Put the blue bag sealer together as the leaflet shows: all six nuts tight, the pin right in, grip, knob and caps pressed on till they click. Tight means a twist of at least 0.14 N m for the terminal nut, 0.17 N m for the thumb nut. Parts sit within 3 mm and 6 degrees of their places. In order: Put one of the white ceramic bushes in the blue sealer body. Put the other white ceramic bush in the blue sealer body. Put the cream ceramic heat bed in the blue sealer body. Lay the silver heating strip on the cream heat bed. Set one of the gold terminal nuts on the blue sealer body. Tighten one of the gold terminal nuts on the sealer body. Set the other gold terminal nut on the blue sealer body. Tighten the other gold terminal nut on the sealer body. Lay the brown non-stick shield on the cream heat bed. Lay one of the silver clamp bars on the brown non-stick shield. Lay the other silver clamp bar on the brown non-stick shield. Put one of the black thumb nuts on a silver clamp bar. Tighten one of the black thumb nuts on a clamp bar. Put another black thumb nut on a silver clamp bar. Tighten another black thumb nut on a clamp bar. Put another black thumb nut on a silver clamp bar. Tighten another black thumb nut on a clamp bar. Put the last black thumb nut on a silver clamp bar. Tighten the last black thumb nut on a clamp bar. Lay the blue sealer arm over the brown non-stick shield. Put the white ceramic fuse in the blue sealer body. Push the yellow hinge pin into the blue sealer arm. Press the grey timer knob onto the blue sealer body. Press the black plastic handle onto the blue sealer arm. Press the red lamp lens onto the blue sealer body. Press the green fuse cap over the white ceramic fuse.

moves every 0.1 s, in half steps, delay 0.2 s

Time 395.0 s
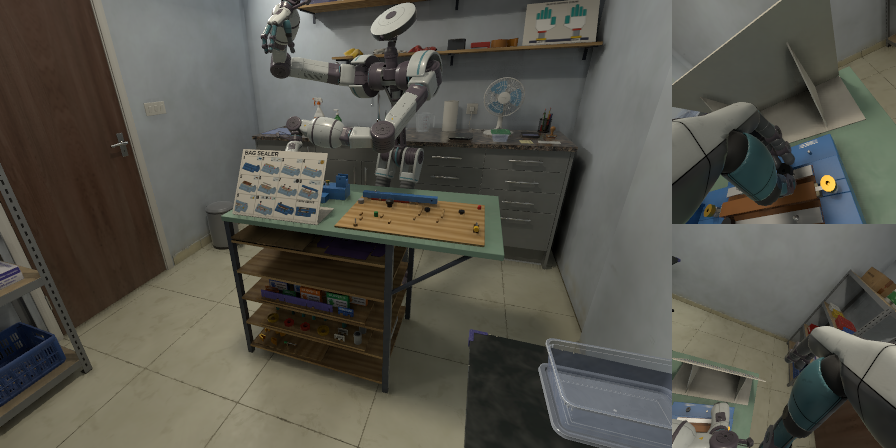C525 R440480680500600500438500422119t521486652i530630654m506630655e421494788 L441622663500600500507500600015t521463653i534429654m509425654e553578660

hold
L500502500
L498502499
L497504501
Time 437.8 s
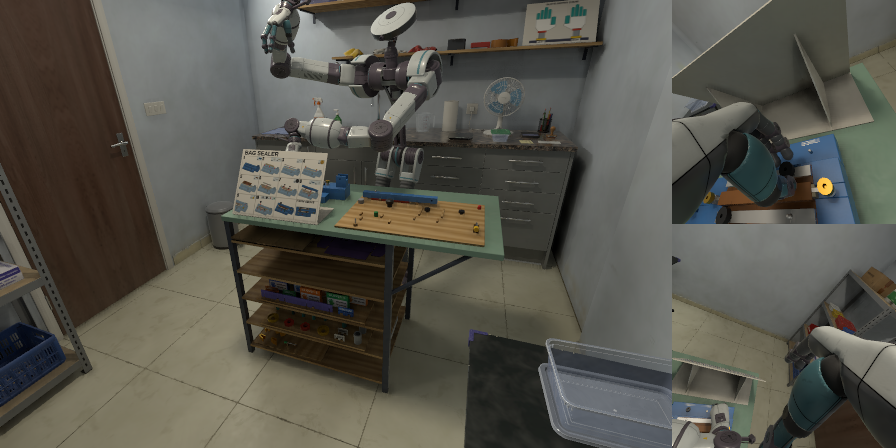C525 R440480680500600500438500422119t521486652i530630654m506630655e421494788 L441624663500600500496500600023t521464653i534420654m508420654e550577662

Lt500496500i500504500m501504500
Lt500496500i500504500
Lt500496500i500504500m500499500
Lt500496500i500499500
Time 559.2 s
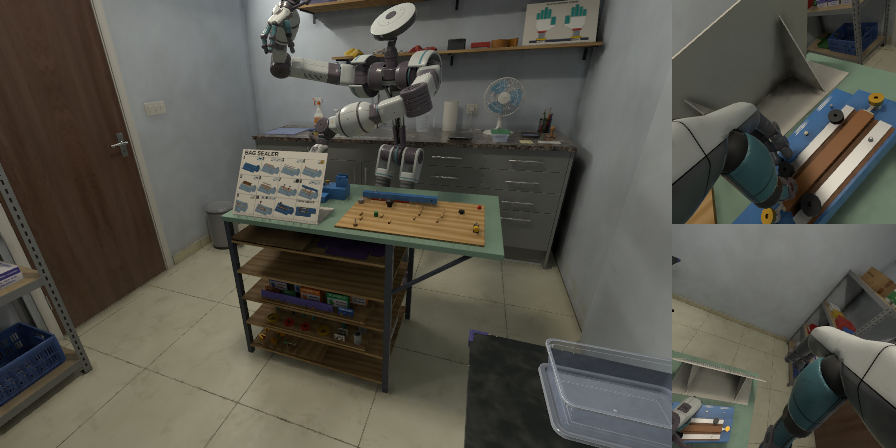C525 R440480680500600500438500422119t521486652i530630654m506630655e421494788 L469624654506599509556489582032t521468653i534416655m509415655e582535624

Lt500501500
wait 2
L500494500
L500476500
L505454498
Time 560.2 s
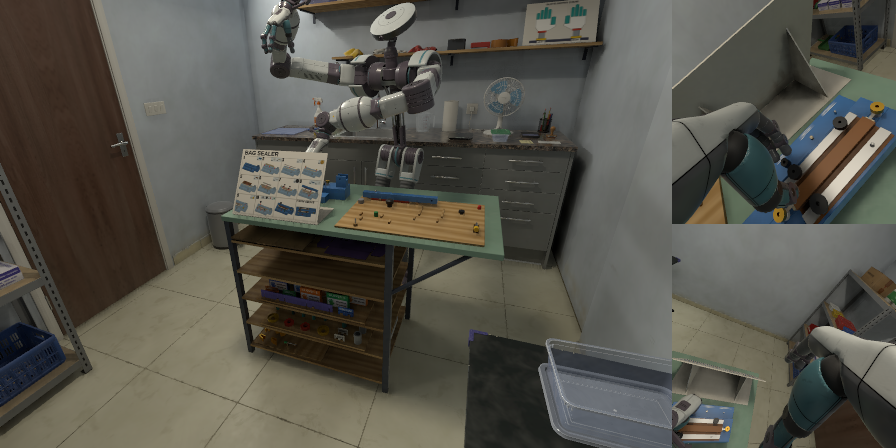C525 R440480680500600500438500422119t521486652i530630654m506630655e421494788 L471615653506599509556489582042t522473653i534411655m509411655e585531622

L611506447500494500500e615494479
L611510447500494500500e616496486
L610512449498496499500e617496493
L611518450498496499500e617498497
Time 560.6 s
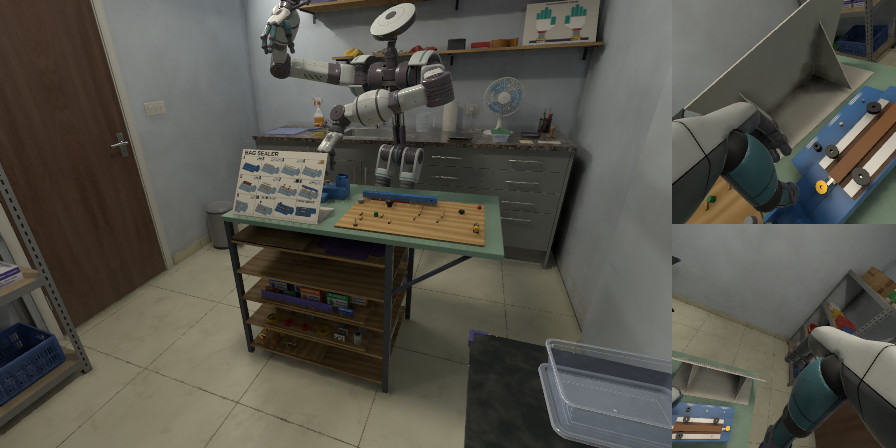C525 R440480680500600500438500422119t521486652i530630654m506630655e421494788 L490610644504600507554492583042t522473653i534411655m509411655e605526617

L608514448498496499500e618496505
L610514449500494500500e619496512
L610512449500494500500e619494516
L611514450498496499500e618494522
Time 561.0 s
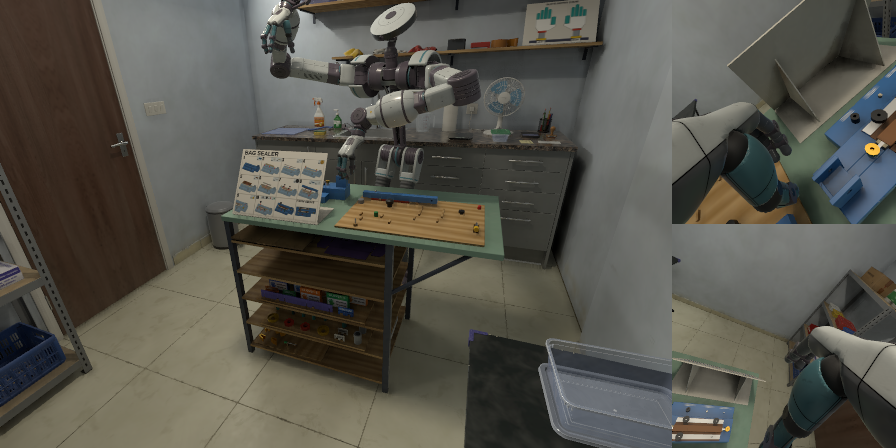C525 R440480680500600500438500422119t521486652i530630654m506630655e421494788 L513613633504600506552493585042t522473653i534411655m509411655e631525616

L610514449498496499500e616494530
L610512449497496501500e617490538
L611514450497496501500e615490543
L611514452500494500500
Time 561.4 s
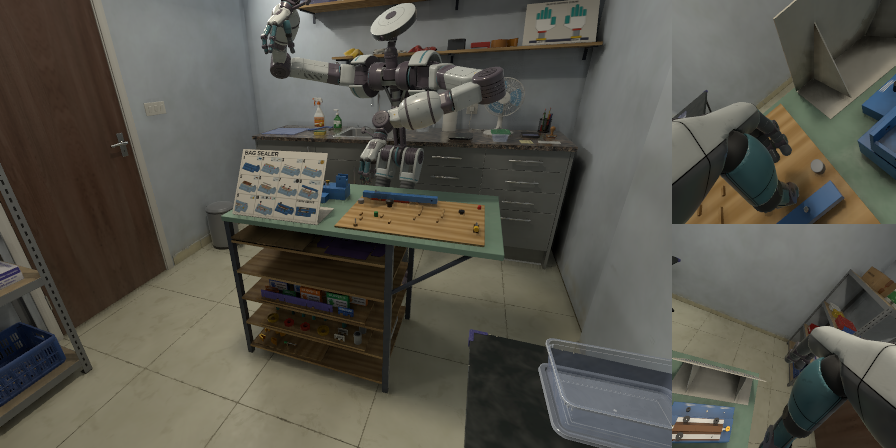C525 R440480680500600500438500422119t521486652i530630654m506630655e421494788 L537616622503600505549494587042t522473653i534411655m509411655e657524621

L608512448500494500500
L610514449498494499500
L611514450497496501500
L610512449497496501500
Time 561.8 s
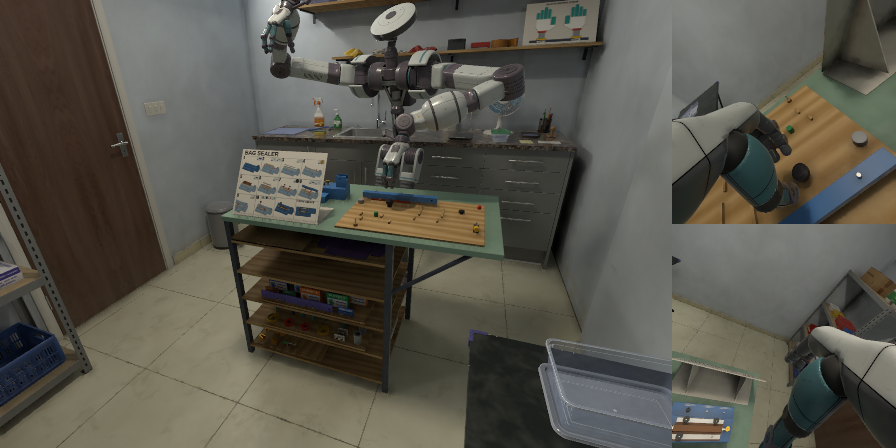C525 R440480680500600500438500422119t521486652i530630654m506630655e421494788 L560618611502600504546495589042t522473653i534411655m509411655e680523631

L610512449497496501500
L610514449497494501500
L610514449
L610514449497496501500
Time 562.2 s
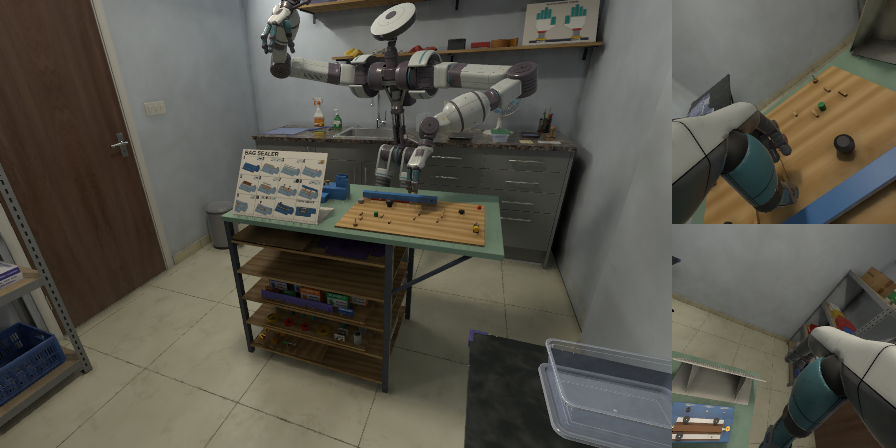C525 R440480680500600500438500422119t521486652i530630654m506630655e421494788 L584621600502600502543497590042t522473653i534411655m509411655e699521644

L609514451497494501500
L606512452
Re500500500 L597510456500496500500e536496544
L578508463499496502500
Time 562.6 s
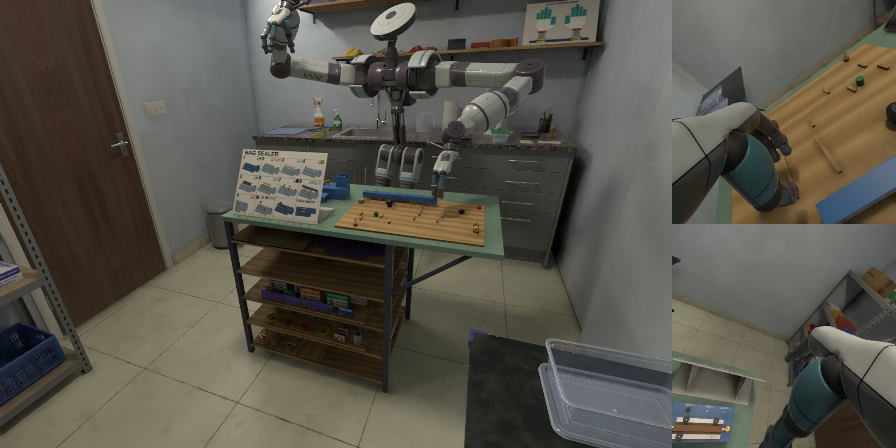C525 R440480680500600500438500422119t521486652i530630654m506630655e421494788 L607624589501600501540499592042t522473653i534411655m509411655e711519656

L558506473
L538506485498498499500
L514502494
hold
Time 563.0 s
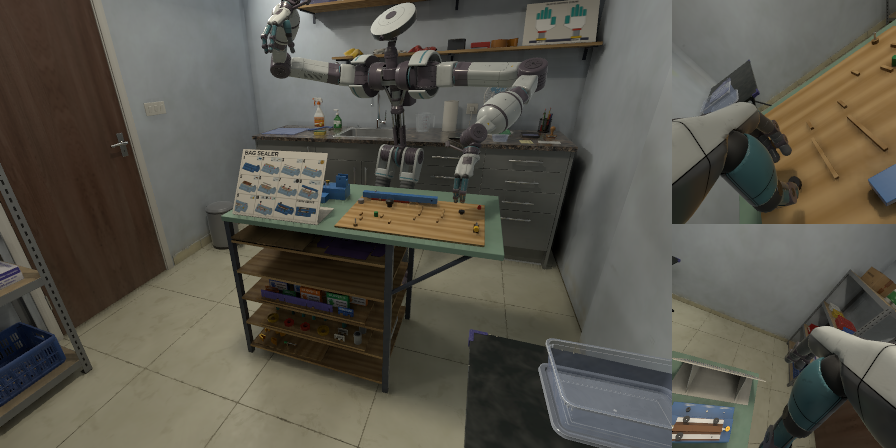C525 R440480680500600500438500422119t521486652i530630654m506630655e421494788 L624626581500600500537500593042t522473653i534411655m509411655e718518664

hold
hold
L500516500t500497500i500504500m500503500
L499532502t500495500i500506500m500505500
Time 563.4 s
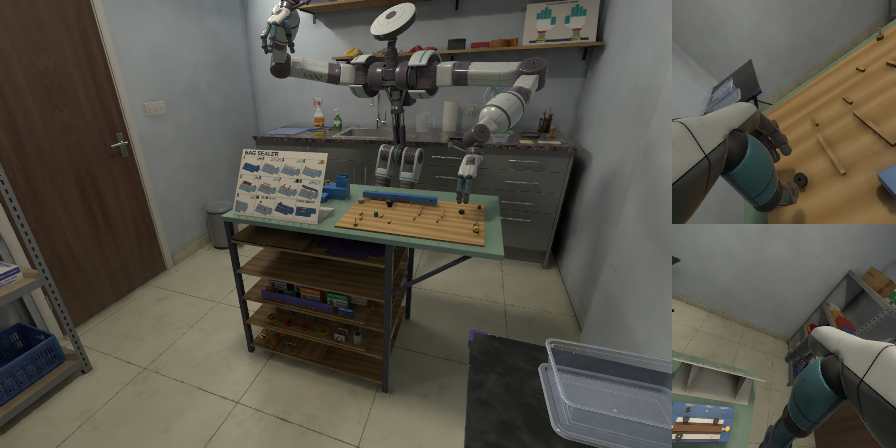C525 R440480680500600500438500422119t521486652i530630654m506630655e421494788 L626626580500600500537500593042t522473653i534411655m509411655e718518664

L499548502t500495500i500506500m500505500
L497552501t500496500i500506500m500505500
L499546502t500496500i500506500m500505500
L499530502t500496500i500506500m500505500
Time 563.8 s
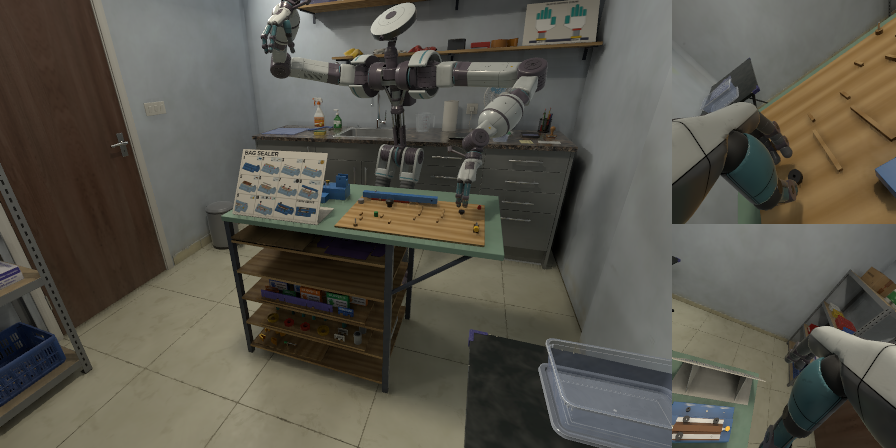C525 R440480680500600500438500422119t521486652i530630654m506630655e421494788 L626632581500600500537500593033t522469653i534416655m509415655e716518662

L502514501t499496500i500506500m500505500
Lt499496500i500506500m500505500
L500500500t500496500i500506500m500505500
Lt501500500i500507500m500506500
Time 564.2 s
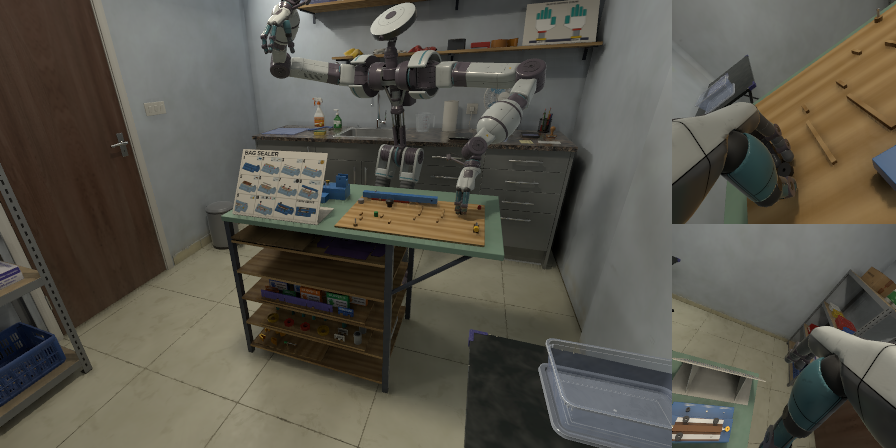C525 R440480680500600500438500422119t521486652i530630654m506630655e421494788 L626639581500600500537500593022t522465653i534424655m509421655e713519659

Lt500497499i499502499m500502499
Lt501491498i499503498m500502498
Lt501486497i499503498m500503498
Lt501486497i499505498m500505498
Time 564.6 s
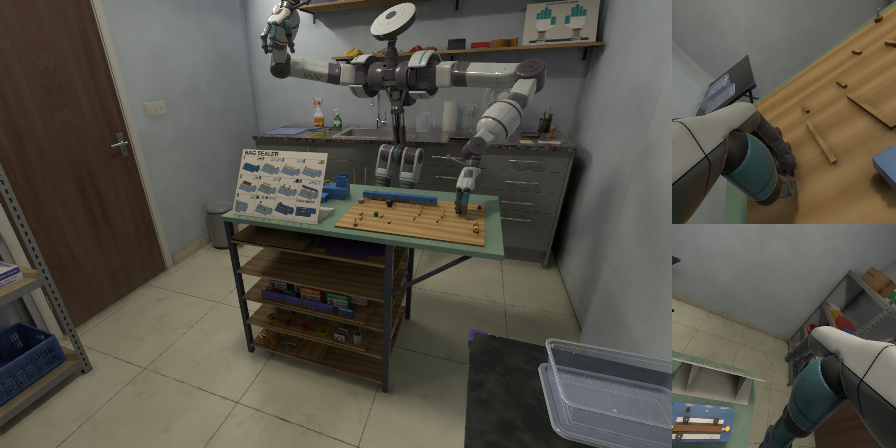C525 R440480680500600500438500422119t521486652i530630654m506630655e421494788 L626639581500600500537500593017t521465654i534429655m509426655e713519658

L500496500i499507498m500506498
L500480500m500507497
L495460502
L471448515
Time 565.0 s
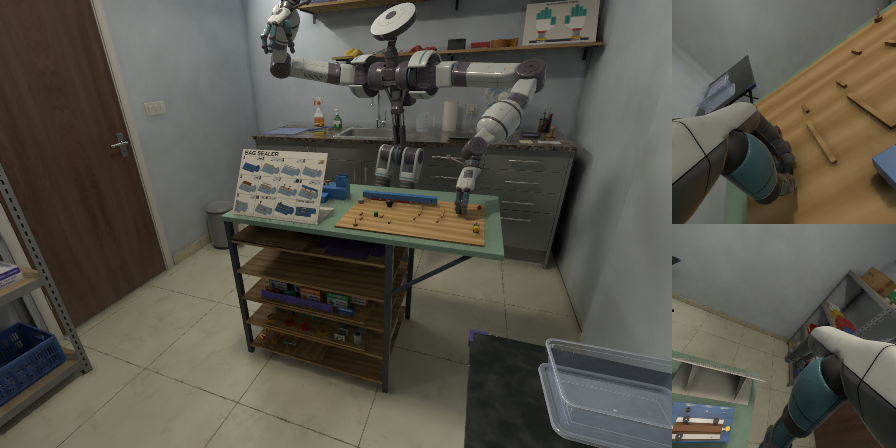C525 R440480680500600500438500422119t521486652i530630654m506630655e421494788 L626639581500600500537500593015t521462653i534428655m509424655e713519659

L443446530502498501500
L414458543
L397472552
L389480557
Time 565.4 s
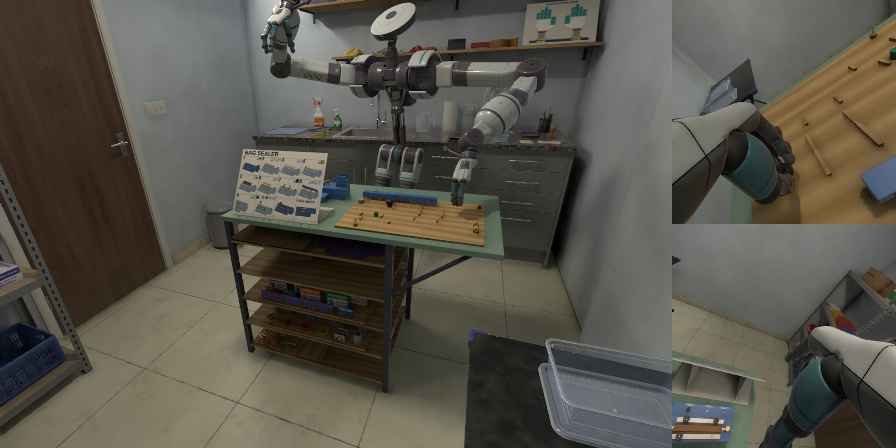C525 R440480680500600500438500422119t521486652i530630654m506630655e421494788 L620629584500600500536500593015t521462653i534429655m509425655e715518661

L389482557500498500500
L389480557
L389480557e432504435
L389478557
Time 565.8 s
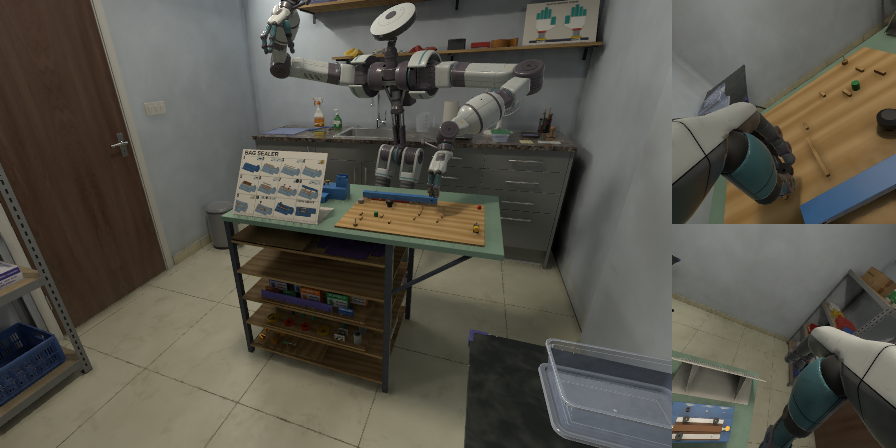C525 R440480680500600500438500422119t521486652i530630654m506630655e421494788 L597624596500600500535500593015t521462653i534429655m509425654e707520652

L389478554
L389482557501498498500
L389480557e396512435
L391480558e391506440
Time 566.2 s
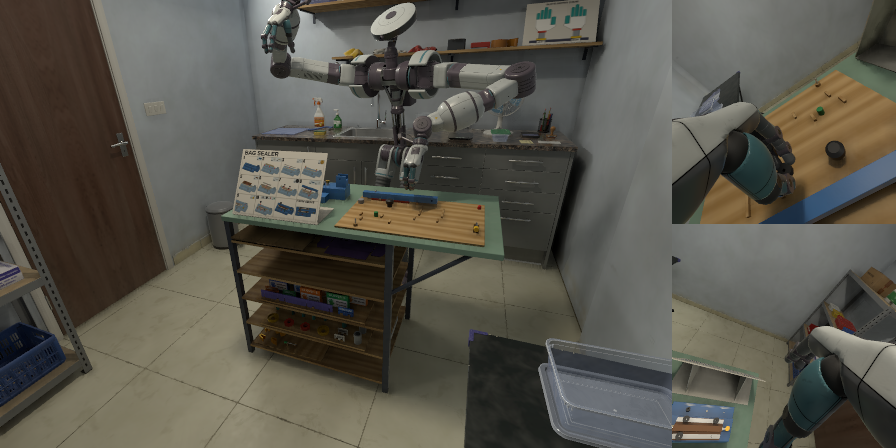C525 R440480680500600500438500422119t521486652i530630654m506630655e421494787 L574619608500600500535500594015t521462653i534429655m509425654e691522638

L391480558500500500500e384506445
L389478557500498500500e378508449
L389480557500498500500e373508455
L391480558e371508463
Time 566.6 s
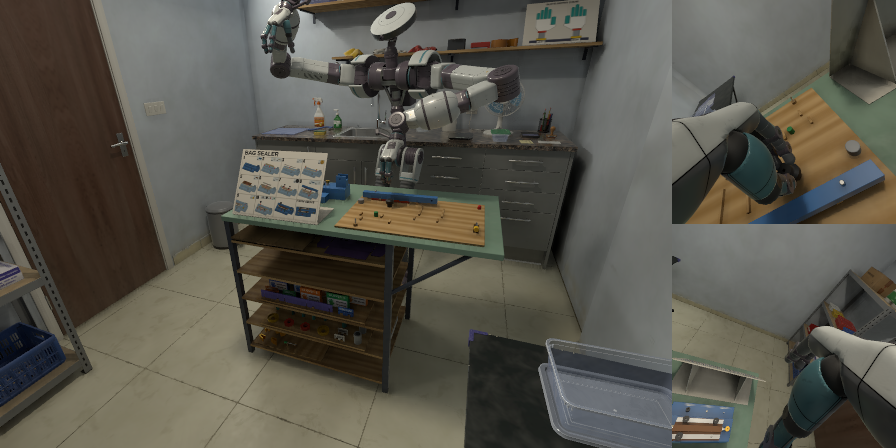C525 R440480680500600500438500422119t521486652i530630654m506630655e422493788 L551615620500600500534500594015t521462653i534429655m509425654e668524625

L389478557e369506471
L391480558500500500500e365506480
L391478558t502487496i498505498e366506488
L389478557500498500500e366504496
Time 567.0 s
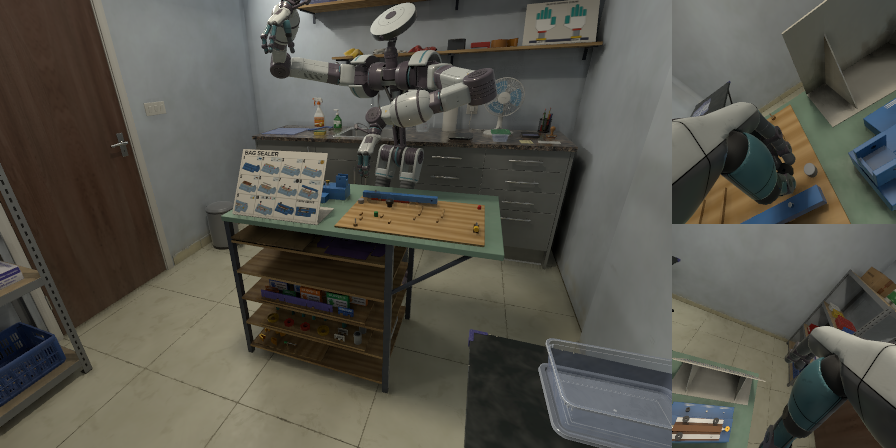C525 R440480680500600500438500422119t521486652i530630654m506630655e421494787 L528611633500600500533500594015t521462653i534429655m509425654e640525617

L391482558e369506505
L389478557e371502513
L393480559e373504518
L391478558499500502500e377502524
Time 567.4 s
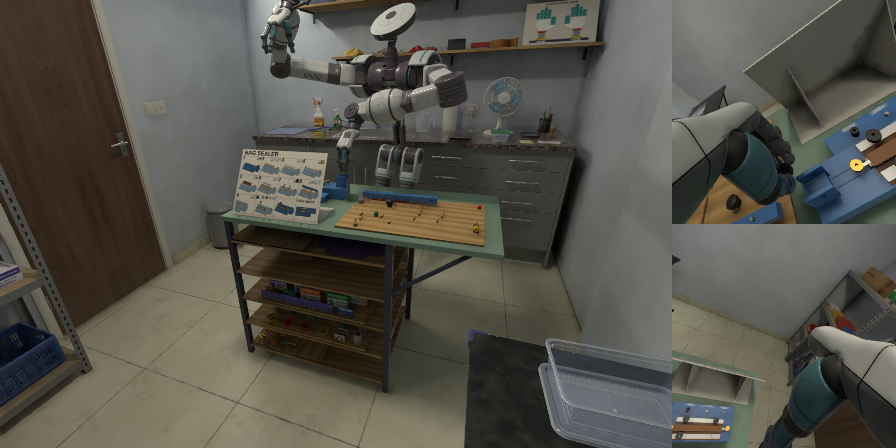C525 R440480680500600500438500422119t521486652i530630654m506630655e422494788 L504606645500600500532500595015t521462653i534428655m509425655e611526616

L392480556e379500532
L390478555499498502500e383498538
L391482558e386500546
L393488559e390504551
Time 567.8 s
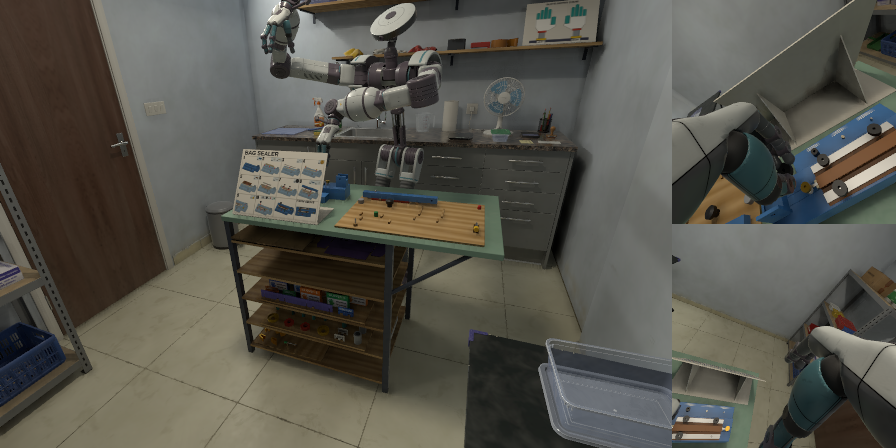C525 R440480680500600500438500422119t521486652i530630654m506630655e421494787 L481602657500600500532500595015t521462653i534428655m509425655e585527622

L394498557e395508555
L403530553e406526559
L418560544499498502500e423540558
L447582527e449548544
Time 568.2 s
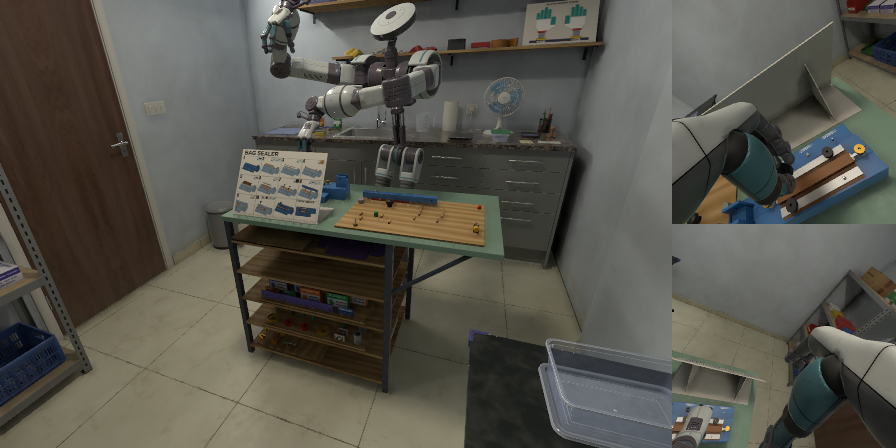C525 R440480680500600500438500422119t521486652i530630654m506630655e421494787 L458600670501600500531500595015t521462653i534428655m509425655e561527633

L473590514e475550528
L492572503e493540514
L501546498
L503524499
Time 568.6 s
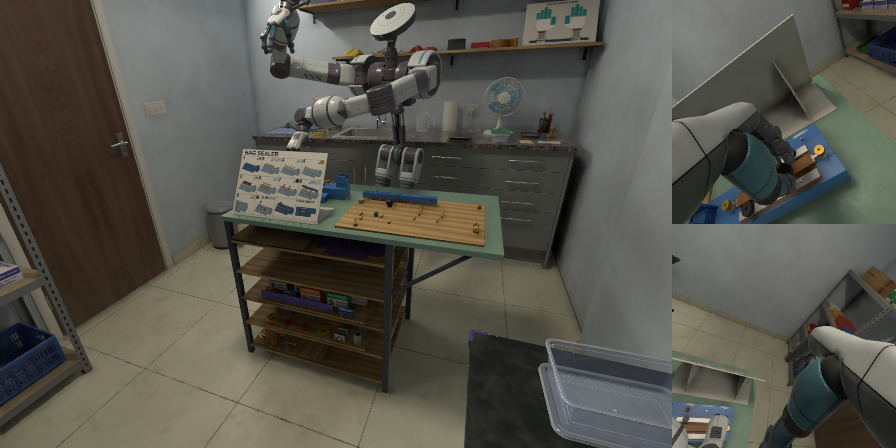C525 R440480680500600500438500422119t521486652i530630654m506630655e421494787 L445615677501600500530500595015t521462653i534428655m509425655e548537643

hold
L500502500
hold
hold
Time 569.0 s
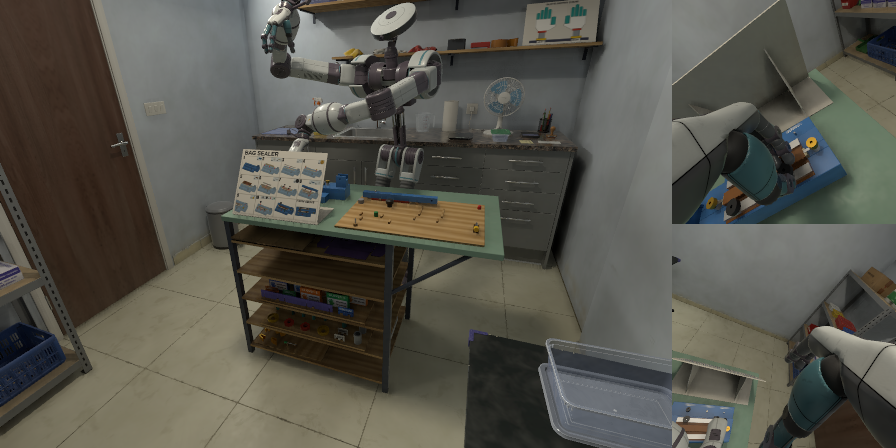C525 R440480680500600500438500422119t521486652i530630654m506630655e421494787 L445621677500600500530500595015t521462653i534428655m509425655e548540644

hold
L503500499
L503500499
hold
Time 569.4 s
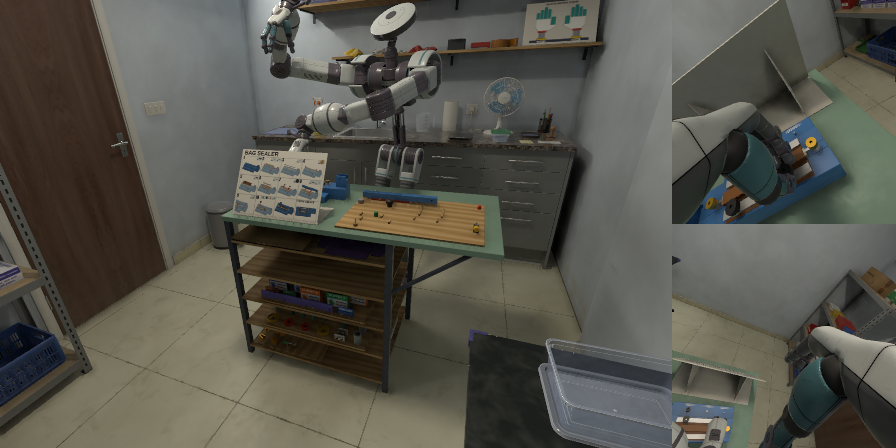C525 R440480680500600500438500422119t521486652i530630654m506630655e421494788 L445621677500600500530500595015t521462653i534428655m509425655e548540644

hold
hold
Le508528502
Le518556504
L502502501e521570508
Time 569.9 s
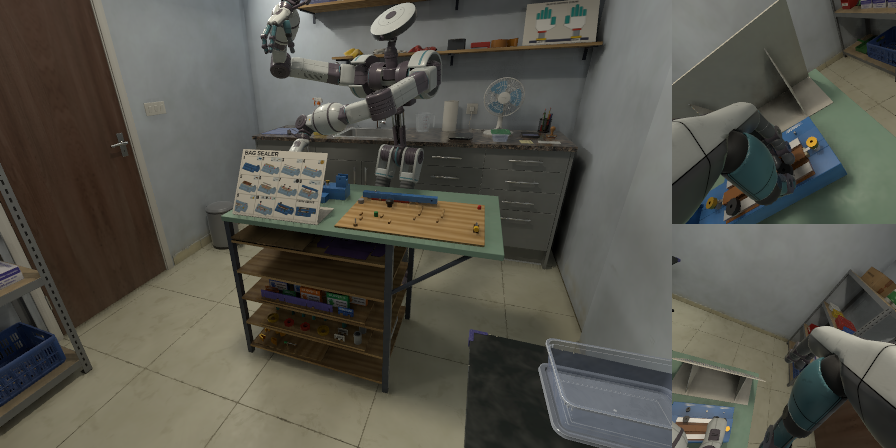C525 R440480680500600500438500422119t521486652i530630654m506630655e421494788 L445621677500600500530500595015t521462653i534428655m509425655e548540644

Le519568511
Le519568516
Le517568520
Le517568524
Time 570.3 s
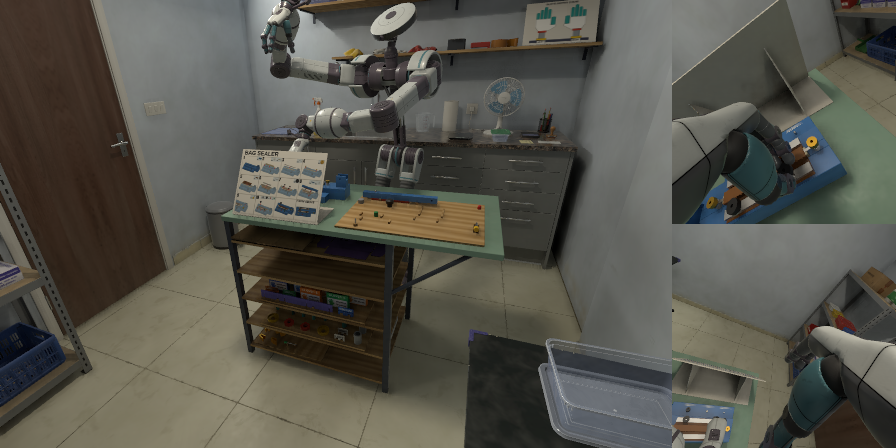C525 R440480680500600500438500422119t521486652i530630654m506630655e421494788 L445621677500600500530500595015t521462653i534428655m509425655e552553645

Le516566526
Le513564529
Le510552525
hold
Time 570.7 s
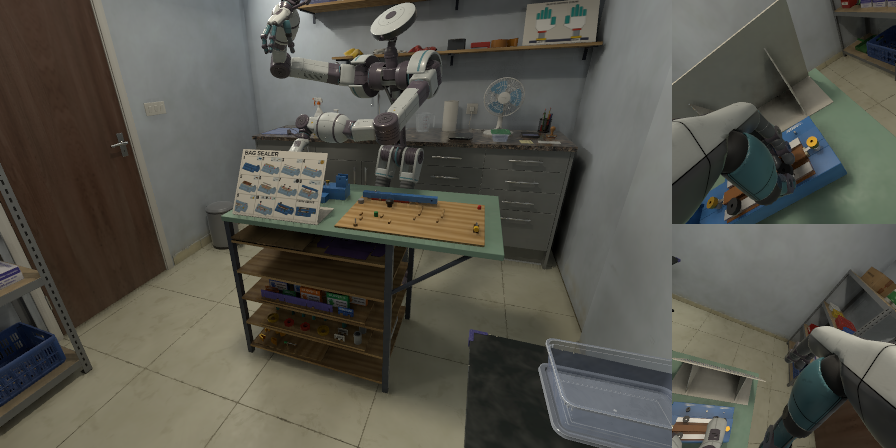C525 R440480680500600500438500422119t521486652i530630654m506630655e421494788 L445621677500600500530500595015t521462653i534428655m509425655e556567650

hold
hold
hold
hold
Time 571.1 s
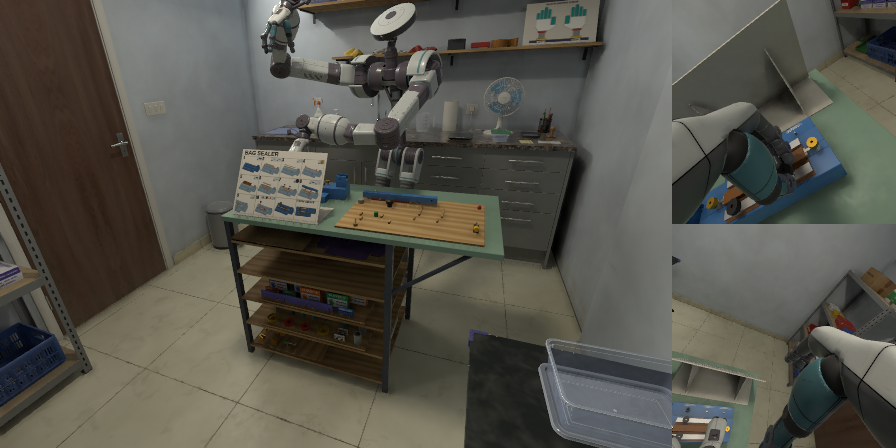C525 R440480680500600500438500422119t521486652i530630654m506630655e421494788 L445621677500600500530500595015t521462653i534428655m509425655e557574653

hold
L500502500
L500504500
L500506500
L500510500
L500512500
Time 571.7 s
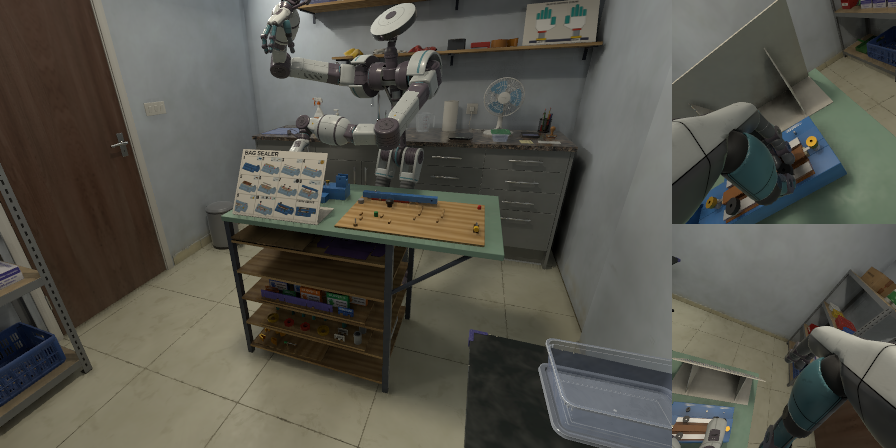C525 R440480680500600500438500422119t521486652i530630654m506630655e421494787 L445622677500600500530500595015t521462653i534428655m509425655e557574653

L500512500
L500510500
L500508500
L500500500
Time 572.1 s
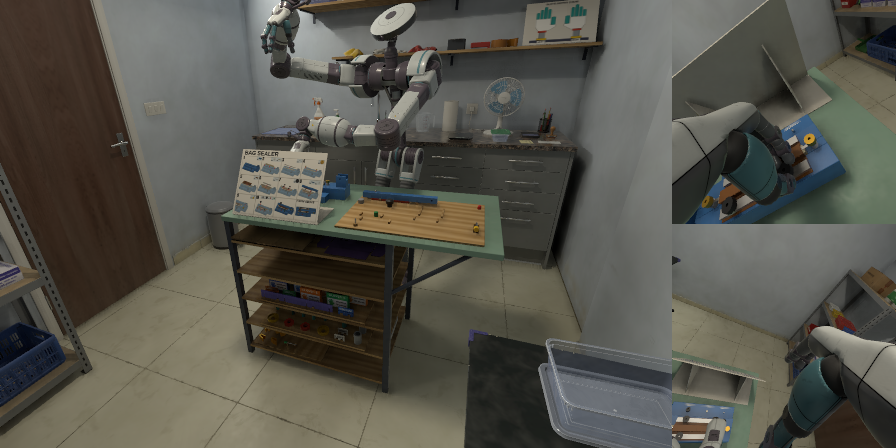C525 R440480680500600500438500422119t521486652i530630654m506630655e421494787 L445624677500600500530500595015t522462653i534428655m509425654e558575653

hold
hold
hold
hold
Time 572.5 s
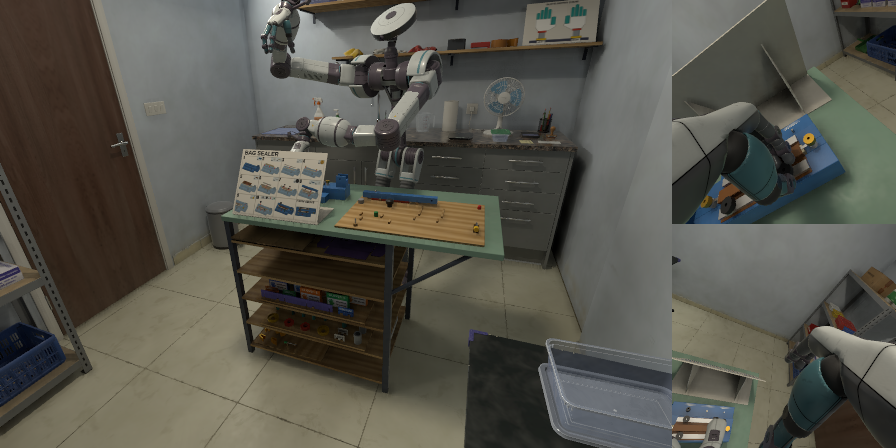C525 R440480680500600500438500422119t521486652i530630654m506630655e421494787 L445624677500600500530500595015t522462653i534428655m509425654e558575654

hold
L503500499500516500500
L503498499500536500500
L503498499500560500500
L503498499503578499500t500488497i500506498e560468441
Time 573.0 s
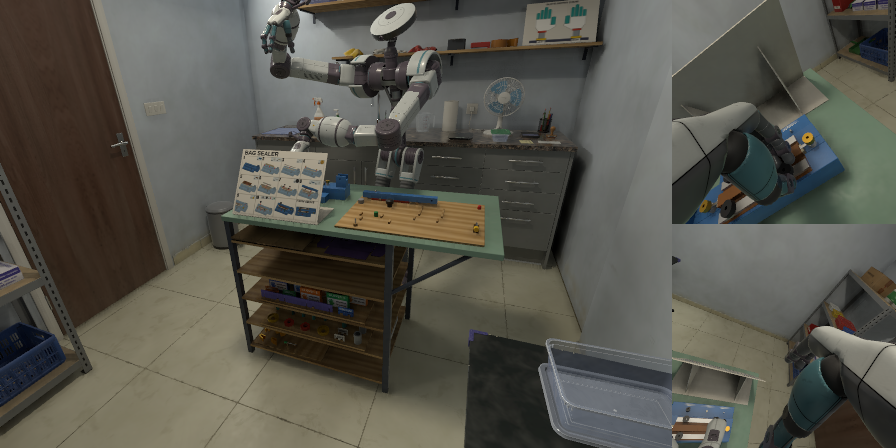C525 R440480680500600500438500422119t521486652i530630654m506630655e421494787 L445624677500600500538500593015t522462653i534428655m509425654e559575653

L503498499503590499500
L501498498502596501500e565456441
L502500496504590502500
L502498496504582502500
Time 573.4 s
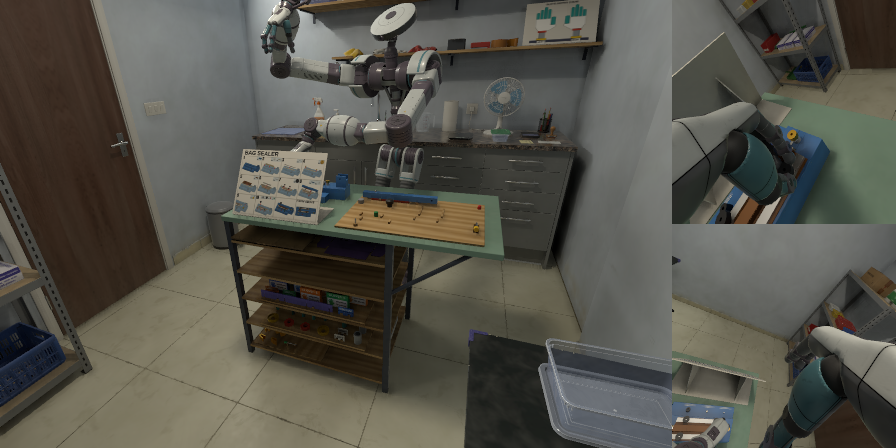C525 R440480680500600500438500422119t521486652i530630654m506630655e421494788 L445624677501600499582500557014t522461653i535428655m509425654e569569642

L500500496504572502500e524458469
L500500496504566502500
L500500496504562502500
L499500497504560500500
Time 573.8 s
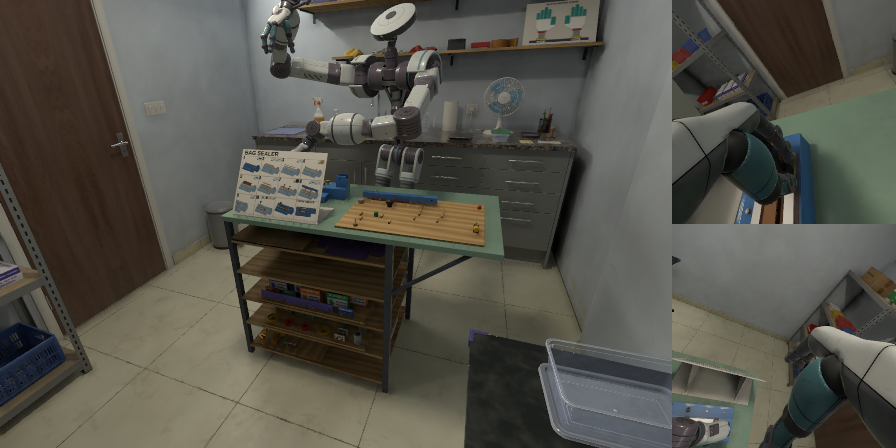C525 R440480680500600500438500422119t521486652i530630654m506630655e421494788 L445624677500600499600500496014t522461653i535428655m509425654e577558633

L499500497503560499500
L501500498503562499500
L501500498502564501500
L501500498502566501500
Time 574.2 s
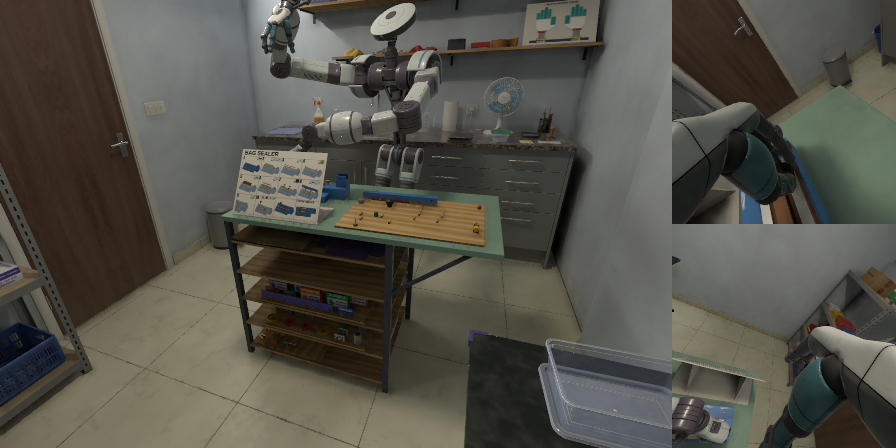C525 R440480680500600500438500422119t521486652i530630654m506630655e421494787 L446624677500600500591500459014t522461653i535428655m509425654e575553631

L501500498501568498500
L501500498501572498500
L501500498501576498500
L501500498501578498500e422492546
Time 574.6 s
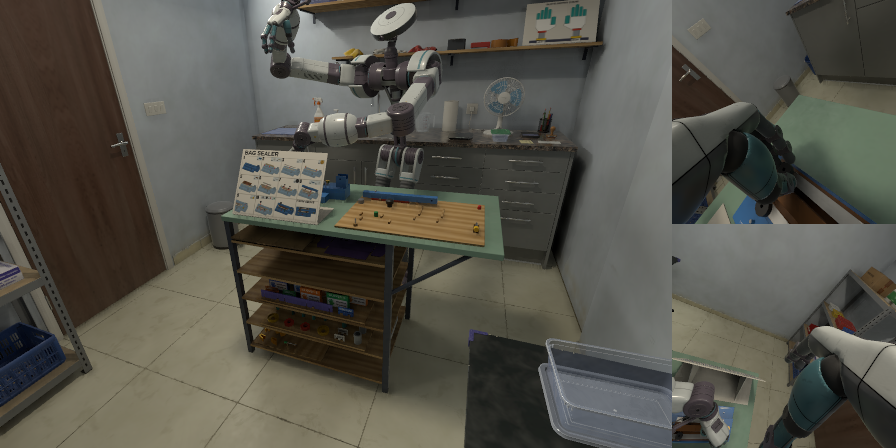C525 R440480680500600500438500422119t521486652i530630654m506630655e421494787 L446624677500600500561500420014t522461653i535428655m509424655e569556635

L498500499499582497500
L498500499499586497500
L500500500499588497500e402474568
L498498499499588497500
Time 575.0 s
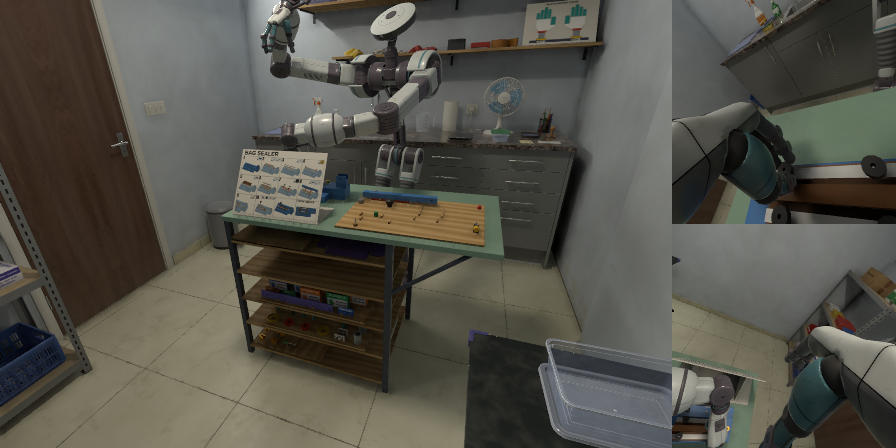C525 R440480680500600500438500422119t521486652i530630654m506630655e422494788 L446624676499600501498501400014t522461653i535428655m509424655e550554648

L498498499497590496500
L500498500496592498500e417466578
L500498500496586498500
L500500500497574496500
